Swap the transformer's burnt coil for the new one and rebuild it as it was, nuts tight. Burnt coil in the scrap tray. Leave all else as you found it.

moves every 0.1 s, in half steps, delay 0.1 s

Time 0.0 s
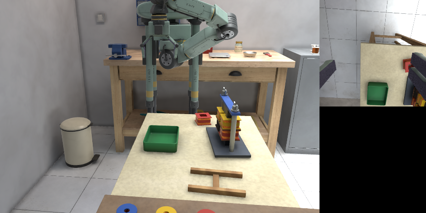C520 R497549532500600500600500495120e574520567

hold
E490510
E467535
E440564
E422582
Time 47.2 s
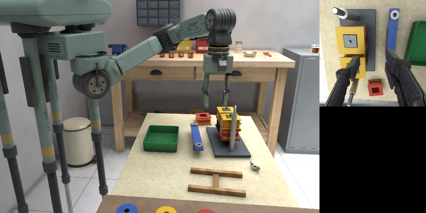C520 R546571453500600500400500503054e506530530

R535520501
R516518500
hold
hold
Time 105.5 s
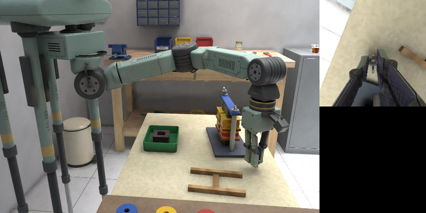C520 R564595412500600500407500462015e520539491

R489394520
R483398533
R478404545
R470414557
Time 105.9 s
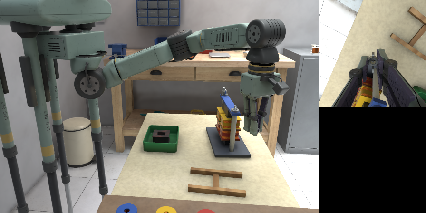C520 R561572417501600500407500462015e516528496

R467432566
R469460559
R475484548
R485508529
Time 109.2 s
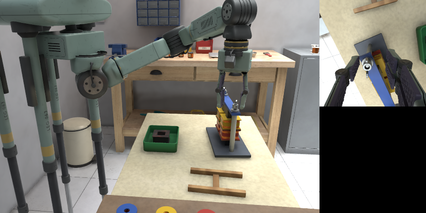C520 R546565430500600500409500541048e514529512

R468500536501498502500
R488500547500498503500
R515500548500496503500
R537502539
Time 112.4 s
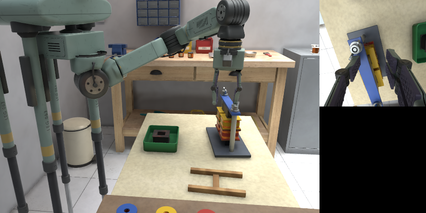C520 R549566439499600500404499529047e513530516

R491500447
R468500454499498498500
R455500478
R454500505
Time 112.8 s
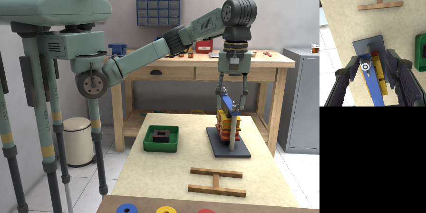C520 R546566430500600500404500527048e514529511

R464500529498498501500
R480500547
R506500553500496500500
R530500543
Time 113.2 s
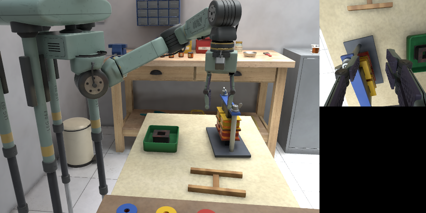C520 R540566436500600500403500526048e511529520

R544500520501498502500
R549502495501498502500
R538502470500496500500
R523500456
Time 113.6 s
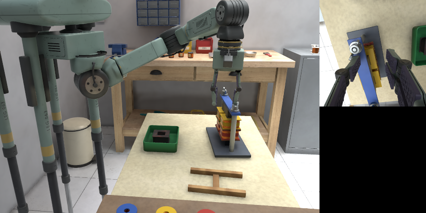C520 R549566439499600500403499524047e513530516

R510500465
hold
hold
hold
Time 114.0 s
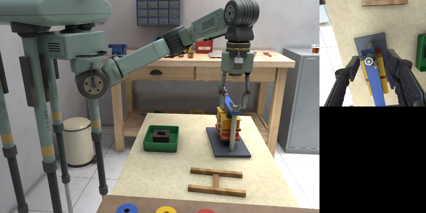C520 R551566433500600500403500523048e514530512

R506502498500484500492
R511504498500466500486
R509504498500448500500
R503500497500434500500
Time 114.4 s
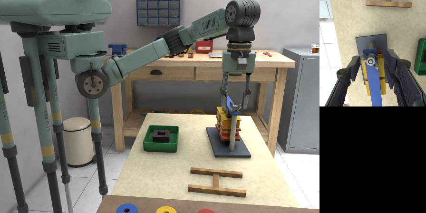C520 R553567433500600500400500506038e514529511

R500500500500428500500
R500500500500426500477
R500500500500426500500
R500500500500432500500
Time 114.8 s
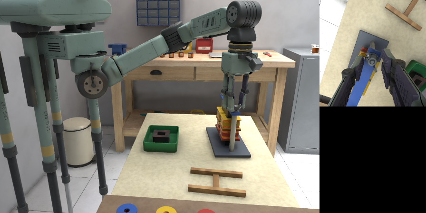C520 R553567433500600500411500454027e512525511

R500500500500458500500e500504500
R500500500500494500500e508520501
R497500500500540500500e511524501
R497500500500580500494
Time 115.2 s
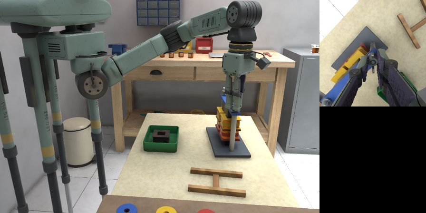C520 R553567433500600500423500436015e513527511

R497500500500600500500e507516499
R497500500500602500500
R497500500501604502500
R497500500501598502500
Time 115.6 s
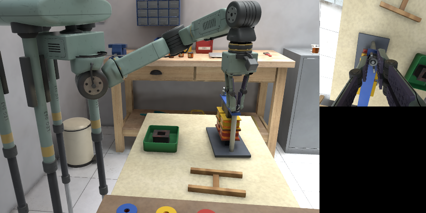C520 R553567433501600500400501502015e514531511

R497500500501562502500
R498500501500524503500
hold
hold
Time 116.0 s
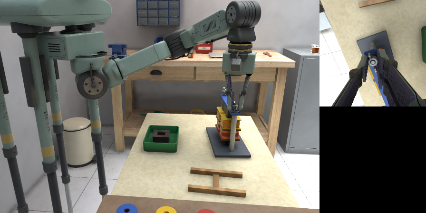C520 R553567433501600500407501537015e515533511

R498500501500504500519
hold
hold
R500500500500502503500
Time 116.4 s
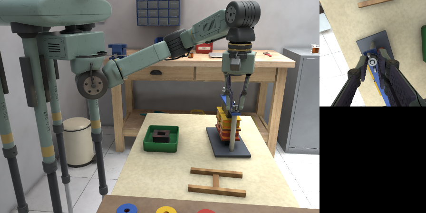C520 R553567433501600500407501538026e515533511

hold
hold
R500498500
R500488500
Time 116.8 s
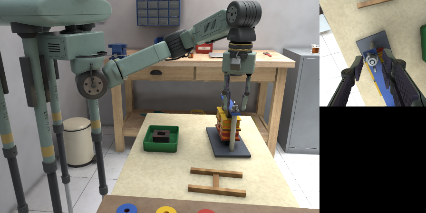C520 R553567433500600500408500539034e515533511

R500472500
R496448501
R491434502
R475438511
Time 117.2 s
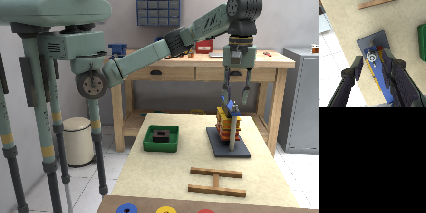C520 R552559433500600500408500539034e514528509

R456456520
R438476530
R431492533
R440498528
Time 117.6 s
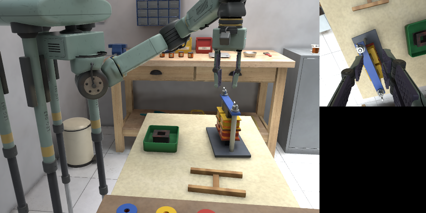C520 R542551438500600500408500539034e510525517

R462500517
R482502507
hold
hold
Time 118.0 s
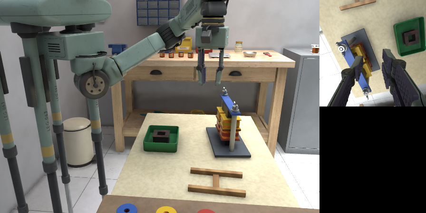C520 R535550442500600500408500539034e508525521

hold
hold
hold
hold
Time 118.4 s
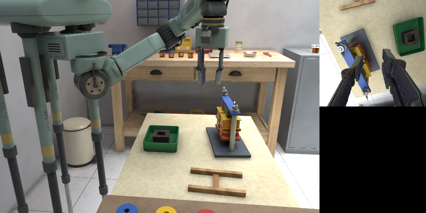C520 R535551441500600500408500539034e508525520

hold
hold
hold
hold
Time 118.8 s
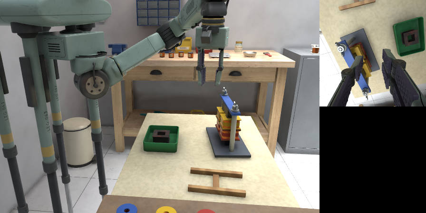C520 R535551441500600500408500539034e508525520

done
